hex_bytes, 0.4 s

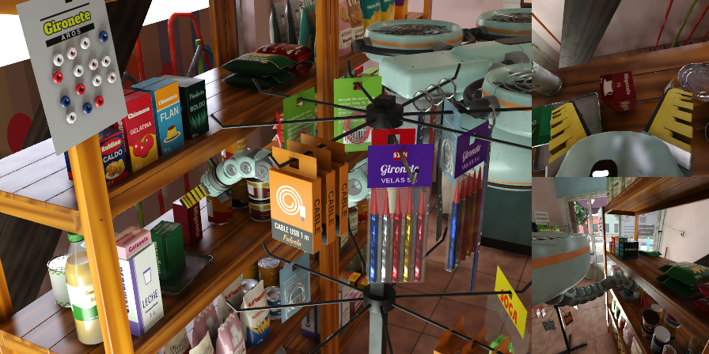R -225 747 1584, -68 62 39, 51 1 86, 87. Camera 898, -2 40 91, 100 5 0

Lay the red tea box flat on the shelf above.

7A07D29BC84180D7D1009
